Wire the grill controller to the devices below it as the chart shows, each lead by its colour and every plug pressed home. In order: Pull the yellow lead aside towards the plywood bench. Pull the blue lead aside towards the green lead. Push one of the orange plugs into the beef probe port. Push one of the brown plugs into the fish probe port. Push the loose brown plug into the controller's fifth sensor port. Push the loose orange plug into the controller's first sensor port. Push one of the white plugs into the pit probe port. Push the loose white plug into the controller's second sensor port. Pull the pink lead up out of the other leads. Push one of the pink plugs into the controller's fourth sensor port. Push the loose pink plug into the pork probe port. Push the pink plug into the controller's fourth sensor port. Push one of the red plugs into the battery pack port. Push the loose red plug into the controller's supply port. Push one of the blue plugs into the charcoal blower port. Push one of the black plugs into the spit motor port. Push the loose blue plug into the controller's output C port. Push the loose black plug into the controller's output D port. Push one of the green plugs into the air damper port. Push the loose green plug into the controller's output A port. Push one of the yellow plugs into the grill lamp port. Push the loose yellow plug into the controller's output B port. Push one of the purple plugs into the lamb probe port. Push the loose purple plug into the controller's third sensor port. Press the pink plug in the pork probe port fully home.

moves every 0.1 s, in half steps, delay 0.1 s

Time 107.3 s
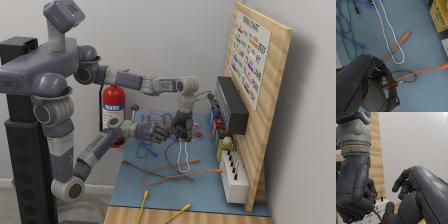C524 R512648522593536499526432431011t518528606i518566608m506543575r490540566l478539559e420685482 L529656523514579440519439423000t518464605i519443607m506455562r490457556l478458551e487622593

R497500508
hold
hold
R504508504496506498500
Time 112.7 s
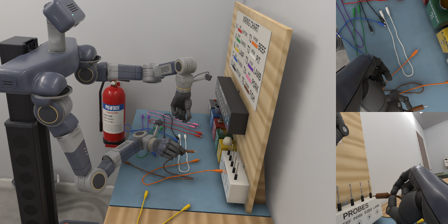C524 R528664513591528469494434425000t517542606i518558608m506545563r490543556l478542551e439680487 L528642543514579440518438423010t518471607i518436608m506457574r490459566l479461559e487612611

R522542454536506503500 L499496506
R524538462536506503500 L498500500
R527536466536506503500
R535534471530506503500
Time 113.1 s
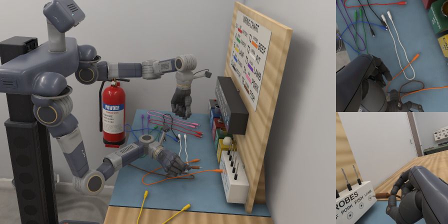C524 R534675503589538474492457410000t517542606i518558608m506545563r490543556l478542551e437681486 L528641546514579440518438423010t518471607i518436608m506457574r490459566l479461559e486610615

R542534476524504502500
R556528481514502501500
R564524486506502501500e550478503
R555514491e548478504
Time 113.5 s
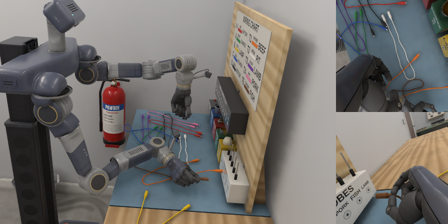C524 R544683498588543478489473404000t517542606i518558608m506545563r490543556l478542551e442678487 L528641546514579440518438423010t518471607i518436608m506457574r490459566l479461559e486610615

R538504498e534482505
R518498500
hold
hold
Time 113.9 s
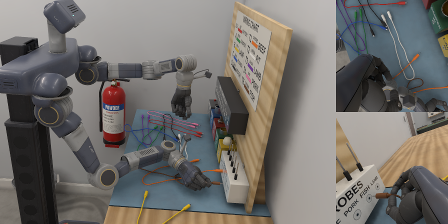C524 R553685496587543478488474404000t517542606i518558608m506545563r490543556l478542551e450675488 L528641546514579440518438423010t518471607i518436608m506457574r490459566l479461559e486610615

hold
hold
R500500504
R501502508
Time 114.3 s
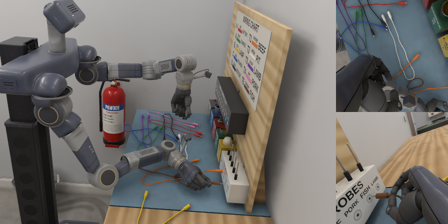C524 R553685497587543478488474404000t517542606i518558608m506545563r490543556l478542551e450675488 L528641546514579440518438423010t518471607i518436608m506457574r490459566l479461559e486610615

R505502507
R508500503
R506498499
R502498498
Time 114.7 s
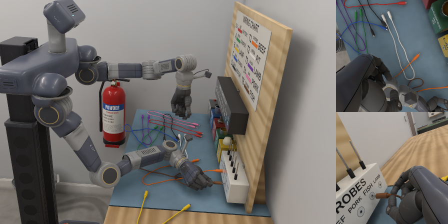C524 R555685498587543478489474404000t517542606i518558608m506545563r490543556l478542551e451674489 L528641546514579440518438423010t518471607i518436608m506457574r490459566l479461559e486610615

R502500498
R502500498
R502500498
R504500498
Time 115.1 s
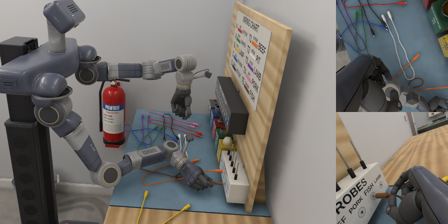C524 R556686497587543478488474404000t517542606i518558608m506545563r490543556l478542551e452673489 L528641546514579440518438423010t518471607i518436608m506457574r490459566l479461559e486610615

R506500499
R508498499
R508498501
hold
